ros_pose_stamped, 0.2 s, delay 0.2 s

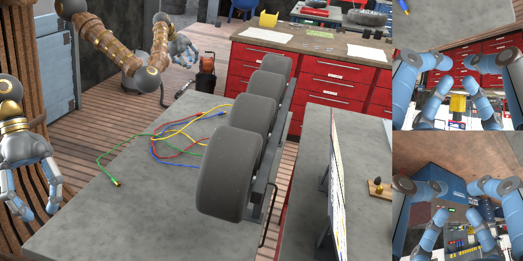R 571 -562 253, 53 -33 -78, 85 16 51, 47, tips 0 -33 179, 33 0 179, 0 33 179, -33 0 179. L 471 679 242, 40 49 -77, -86 -8 -50, 29, tips 0 26 176, 23 0 175, 0 -23 175, -24 0 175. Base. Camera 1064 -1056 829, -25 84 -47, 94 34 10
right_pose: {position: {x: 0.5709, y: -0.5617, z: 0.2529}, orientation: {x: 0.647, y: 0.688, z: 0.064, w: 0.324}}
right_gripper: {position: 0.0472}
right_thumb: {thumb_x: 0.0000, thumb_y: -0.0334, thumb_z: 0.1788}
right_index: {index_x: 0.0331, index_y: -0.0002, index_z: 0.1786}
right_middle: {middle_x: 0.0000, middle_y: 0.0335, middle_z: 0.1786}
right_ring: {ring_x: -0.0335, ring_y: -0.0002, ring_z: 0.1788}
left_pose: {position: {x: 0.4706, y: 0.6787, z: 0.2424}, orientation: {x: -0.736, y: 0.587, z: -0.002, w: 0.336}}
left_gripper: {position: 0.0290}
left_thumb: {thumb_x: 0.0000, thumb_y: 0.0260, thumb_z: 0.1764}
left_index: {index_x: 0.0233, index_y: -0.0002, index_z: 0.1752}
left_middle: {middle_x: 0.0004, middle_y: -0.0227, middle_z: 0.1751}
left_ring: {ring_x: -0.0236, ring_y: 0.0000, ring_z: 0.1750}
base: {forward: 0.0000, left: 0.0000, turn_left: 0.000}

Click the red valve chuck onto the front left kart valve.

right_pose: {position: {x: 0.5710, y: -0.5615, z: 0.2528}, orientation: {x: 0.646, y: 0.688, z: 0.065, w: 0.324}}
right_gripper: {position: 0.0468}
right_thumb: {thumb_x: 0.0000, thumb_y: -0.0333, thumb_z: 0.1788}
right_index: {index_x: 0.0333, index_y: -0.0002, index_z: 0.1786}
right_middle: {middle_x: 0.0000, middle_y: 0.0331, middle_z: 0.1786}
right_ring: {ring_x: -0.0338, ring_y: -0.0005, ring_z: 0.1788}
left_pose: {position: {x: 0.5367, y: 0.6206, z: 0.1975}, orientation: {x: -0.758, y: 0.604, z: -0.063, w: 0.236}}
left_gripper: {position: 0.0421}
left_thumb: {thumb_x: 0.0000, thumb_y: 0.0309, thumb_z: 0.1785}
left_index: {index_x: 0.0307, index_y: -0.0002, index_z: 0.1786}
left_middle: {middle_x: 0.0004, middle_y: -0.0310, middle_z: 0.1784}
left_ring: {ring_x: -0.0308, ring_y: 0.0000, ring_z: 0.1786}
